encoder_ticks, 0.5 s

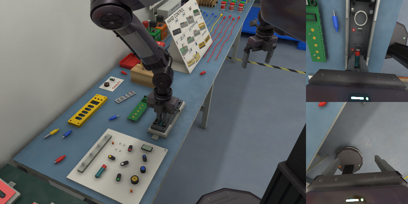R joints -9 0 -5 103 -6 -93 11, 403 -186 936, 0 0 -100, 0 -100 0, 110. L joints 51 51 -111 88 -36 -22 76, 320 283 810, 0 0 -100, -70 -71 0, 13. Torso joints 944. Base. Camera -353 550 1493, 74 -25 -63, -33 -94 -1
1944,2052,1993,3215,1975,986,2176,110,2625,2633,785,3051,1638,1798,2912,13,944,0,0,2048

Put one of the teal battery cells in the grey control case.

1944,2053,1993,3213,1975,987,2176,110,2625,2633,785,3051,1637,1797,2912,26,944,0,0,2048
